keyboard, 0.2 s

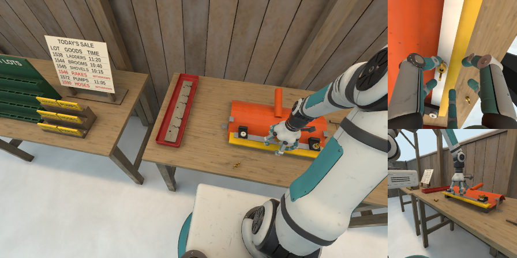R 393 736 381, 0 100 0, -79 0 -61, 73, tips 0 -47 147, 42 -13 146, 26 35 146, -26 35 147, -42 -13 146. Base. Camera 833, 0 85 53, 100 0 0

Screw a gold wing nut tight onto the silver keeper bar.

> d4 f1 w4 q1 x11 index -7 2 0 middle -5 -5 0 ring 4 -6 0 little 7 2 0
